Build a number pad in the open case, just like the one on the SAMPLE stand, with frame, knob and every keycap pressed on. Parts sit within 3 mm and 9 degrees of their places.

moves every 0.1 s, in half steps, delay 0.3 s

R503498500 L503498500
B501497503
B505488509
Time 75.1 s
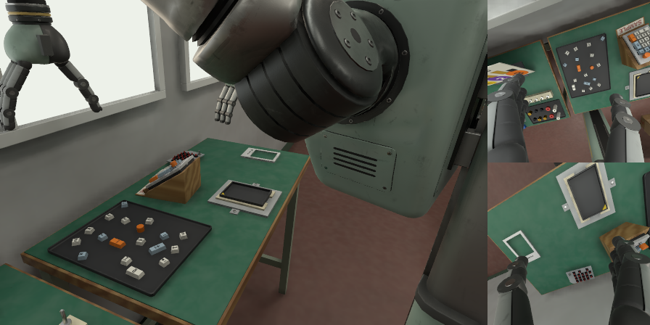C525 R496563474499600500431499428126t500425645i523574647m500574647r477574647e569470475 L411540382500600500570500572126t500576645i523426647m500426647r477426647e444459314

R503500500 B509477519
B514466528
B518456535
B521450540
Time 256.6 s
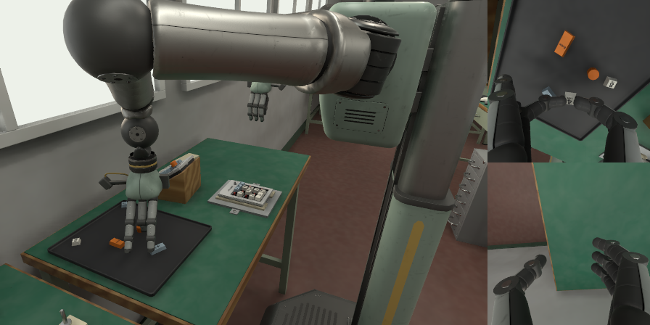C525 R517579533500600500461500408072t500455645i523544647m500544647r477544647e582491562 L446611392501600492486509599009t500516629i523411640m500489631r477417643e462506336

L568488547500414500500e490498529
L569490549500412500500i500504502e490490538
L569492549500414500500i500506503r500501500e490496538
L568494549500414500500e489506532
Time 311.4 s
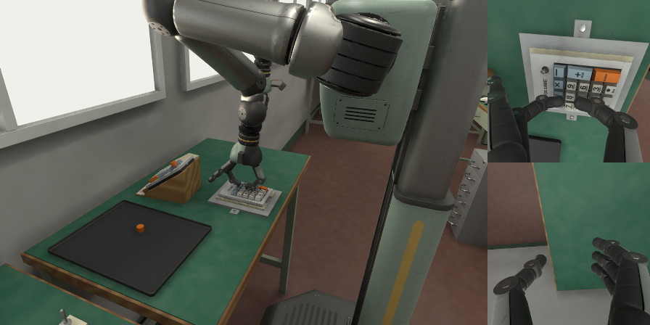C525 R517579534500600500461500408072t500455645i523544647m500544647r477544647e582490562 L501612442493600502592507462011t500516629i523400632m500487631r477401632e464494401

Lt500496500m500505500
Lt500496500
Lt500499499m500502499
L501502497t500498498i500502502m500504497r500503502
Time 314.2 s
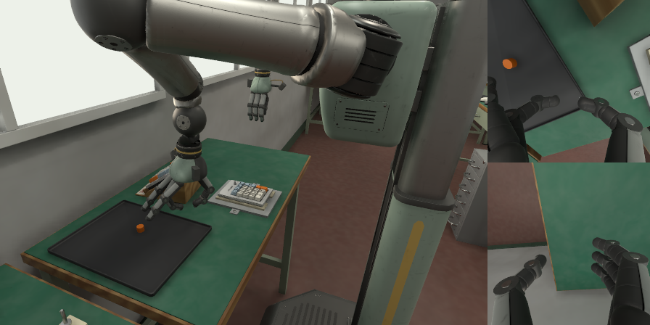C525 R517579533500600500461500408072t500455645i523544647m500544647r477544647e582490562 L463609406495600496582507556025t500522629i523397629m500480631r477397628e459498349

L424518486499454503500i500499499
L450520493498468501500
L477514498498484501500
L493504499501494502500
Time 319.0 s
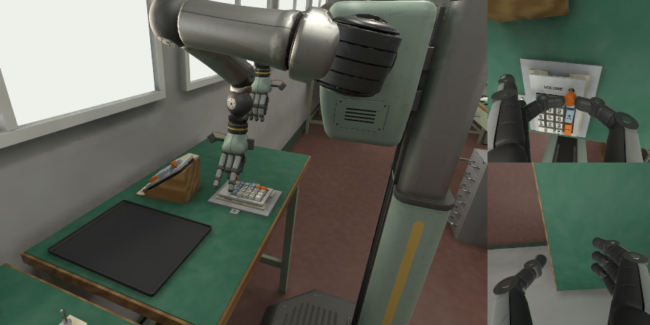C525 R517579534500600500461500408072t500455645i523544647m500544647r477544647e582490562 L495611453497600491539509592012t500517629i523413642m500487631r477422645e465499406

Li500499499
Lt500501500m500498501
Lt500502500
L501498497t500504500m500496501
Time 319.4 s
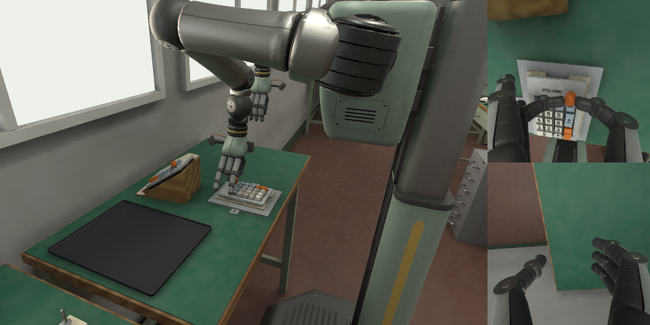C525 R517579534500600500461500408072t500455645i523544647m500544647r477544647e582490562 L495612453497600491539509592013t500518629i523414642m500487630r477422645e465501407

L501488497t500505500m500495500
L501480497t500497500i500486490m500502500r500475484
L500480496504500498500t500493500i500484488m500505500
L500484496508500498500t500493500
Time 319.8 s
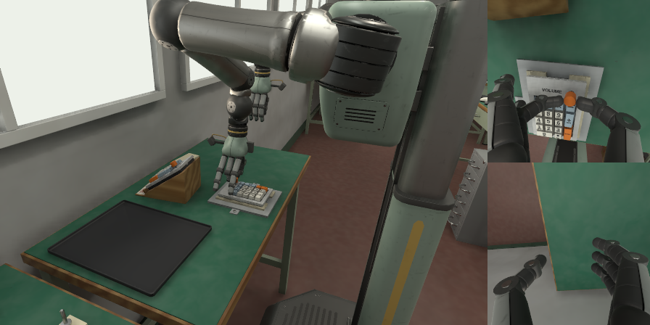C525 R517579534500600500461500408072t500455645i523544647m500544647r477544647e582490562 L495612453497600491539509592018t500520629i523414641m500484631r477422645e465501407

Lt500495500m500505500
L499496498t500496500m500506500
L502498499502500499500
Lt500496500m500506500
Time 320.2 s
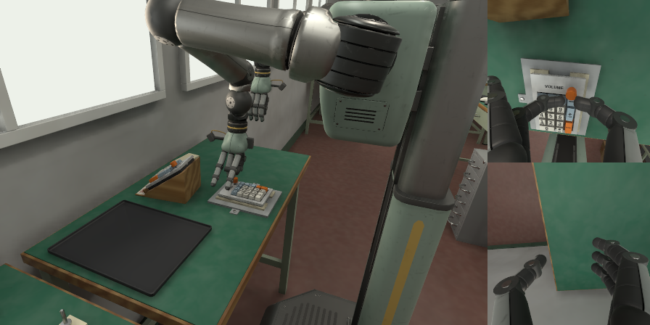C525 R517579534500600500461500408072t500455645i523544647m500544647r477544647e582490562 L495609453497600494539507592012t500516629i523400632m500487631r477400631e464499404

Lt500496500
L501500497t500496500
L501504497t500495499
L501510497t500495499m500501499
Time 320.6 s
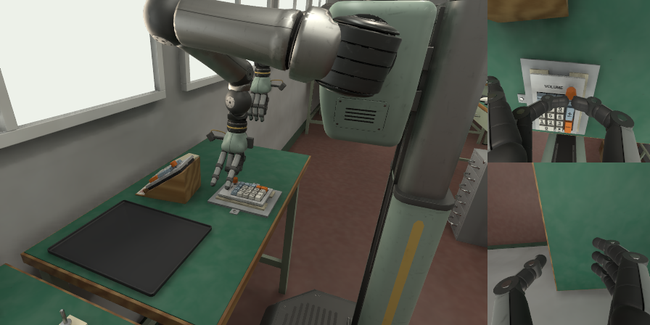C525 R517579534500600500461500408072t500455645i523544647m500544647r477544647e582490562 L495608453498600495539505592001t500512629i523399631m500494631r477398629e464499403

L502514499t500498498i500499499m500504497r500501501
L502514499i500501501m500505497r500504503
L501514497i500503502r500505505
L501518497t500498499i500504503m500507497r500506505
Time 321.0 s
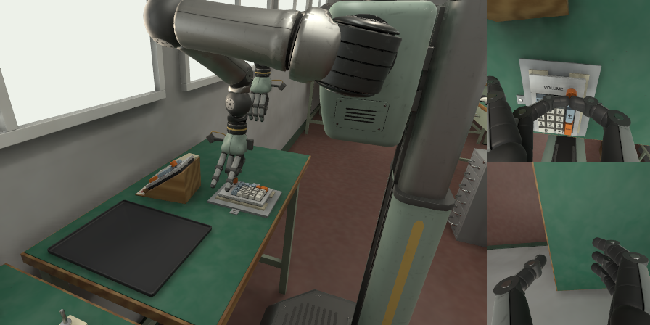C525 R517579534500600500461500408072t500455645i523544647m500544647r477544647e582490562 L495610453498600495539505592000t500509630i523399631m500494632r477398629e463500403

L501516497t500497499i500506505m500507497r500506505
Li500506505r500506505
Li500506505r500507505
Li500506504r500506504
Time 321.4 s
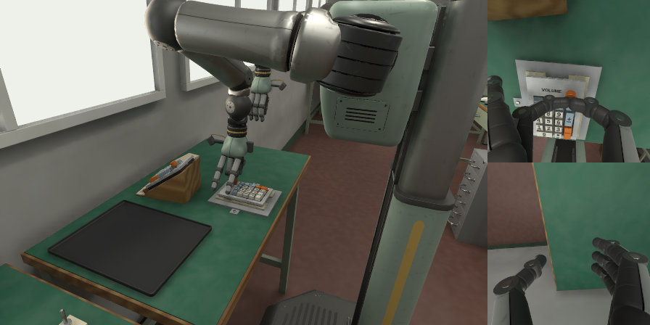C525 R518579533500600500461500408072t500455645i523544647m500544647r477544647e582490562 L495612453498600496539505592000t500508627i523403633m500495629r477403634e463501404

L502504495t500498501r500503502
L502460495504500498500t500504502i500499499m500499501r500497498
L502418495509500496500t500515504i500491493m500485502r500491493
L500428496t500522502i500490492m500475501r500491493
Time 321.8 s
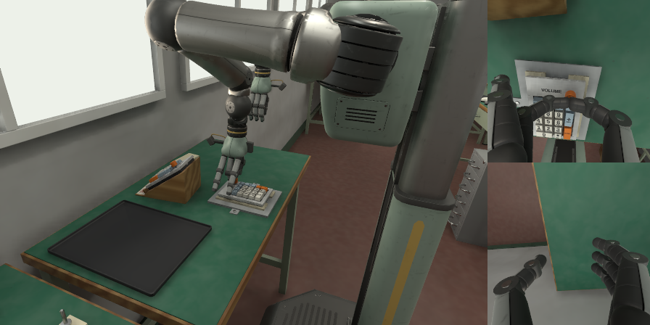C525 R517579533500600500461500408072t500455645i523544647m500544647r477544647e582490562 L495612453498600496539505592000t500508626i523410639m500495629r477411640e463501404

L502472495t500520501i500490492m500477501r500492493
Lm500485500r500493494
Li500496497
hold
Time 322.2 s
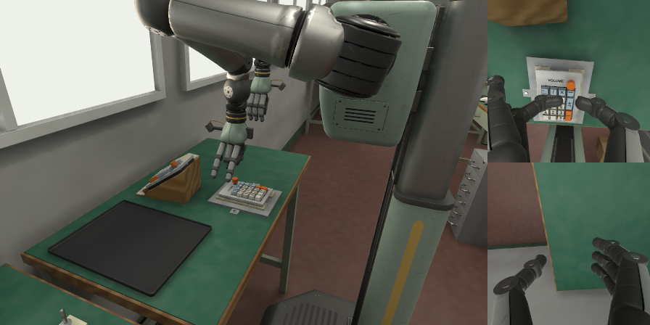C525 R517579533500600500461500408072t500455645i523544647m500544647r477544647e582490562 L495600453500600500539500592025t500522630i523403633m500480631r477403634e462494397

Lt500502500
L499488489t500506504m500495504
L497470479t500509509m500492509
L490456456t500510512m500489512
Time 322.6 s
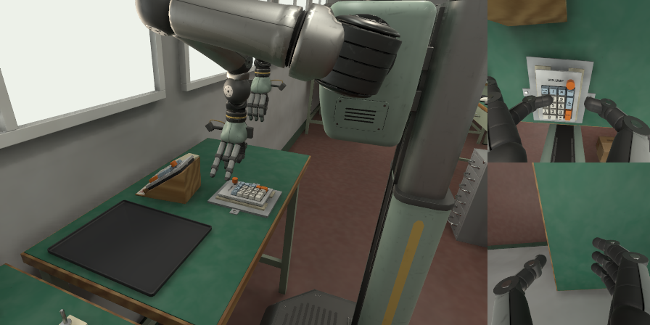C525 R517579534500600500461500408072t500455645i523544647m500544647r477544647e582490562 L495600453500600500539500592044t500532629i523397629m500470631r477398629e462494397

L482450427t500510512m500489511e489460419
L476450405t500510508m500489507e491458395
L475456399t500511505m500490504
L474460397499500498500m500493501
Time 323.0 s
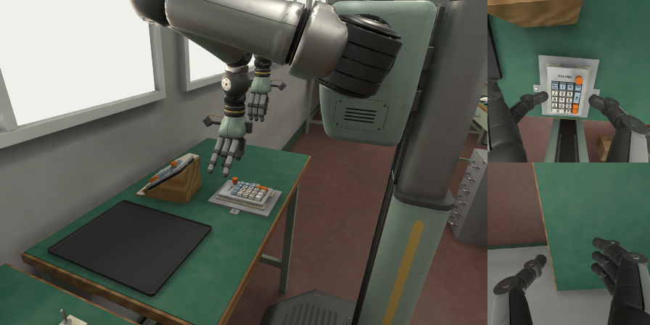C525 R517579534500600500461500408072t500455645i523544647m500544647r477544647e582490562 L494595449500600500539500592060t500539637i523397629m500461639r477397629e461490392

L472464398t500505500
L474468401t500502499m500498500
L477472409t500501499e526492389
L481478425e528488413
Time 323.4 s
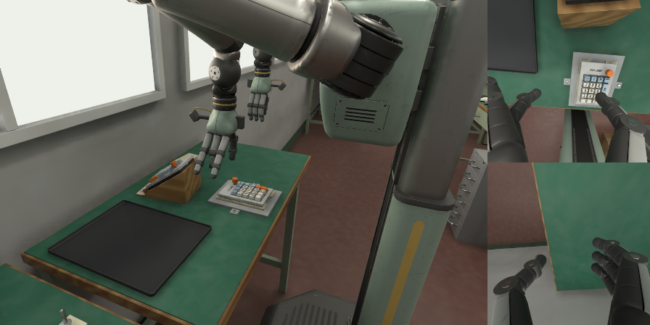C525 R517579533500600500461500408072t500455645i523544647m500544647r477544647e582490562 L487584425500600500539500592087t500553646i523397629m500448646r477397629e461483366

L488486448e526482445
L495492471e516482474
L497496490e506488490
hold
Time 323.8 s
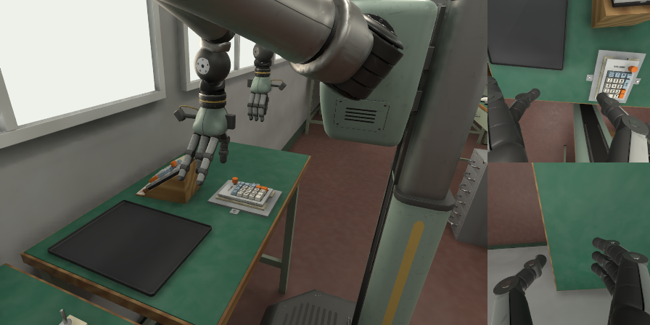C525 R517578533500600500461500408072t500455645i523544647m500544647r477544647e582490562 L482579407500600501539500592090t500554645i523397629m500447646r477397629e466481342

hold
hold
hold
hold
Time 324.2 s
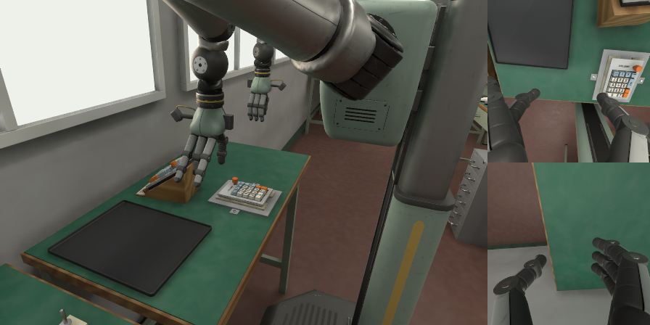C525 R517579534500600500461500408072t500455645i523544647m500544647r477544647e582490562 L481578405500600500539500592090t500554645i523397629m500447646r477397629e468478338

hold
hold
hold
hold
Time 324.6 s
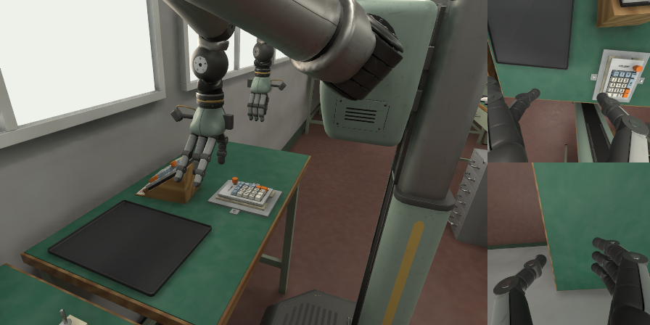C525 R517579533500600500461500408072t500455645i523544647m500544647r477544647e582490562 L481578405500600500539500592090t500554645i523397629m500447646r477397629e468478338

hold
hold
hold
hold
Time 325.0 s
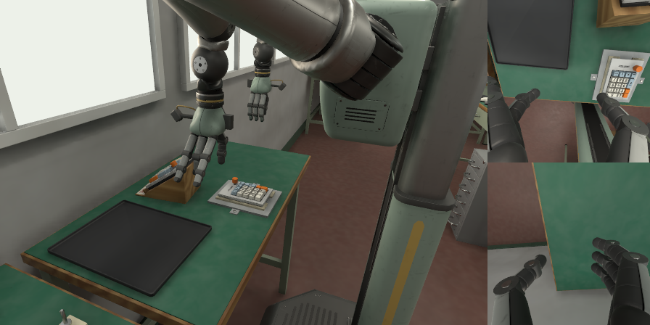C525 R517579533500600500461500408072t500455645i523544647m500544647r477544647e582490562 L481578405500600500539500592090t500554645i523397629m500447646r477397629e468478338

done
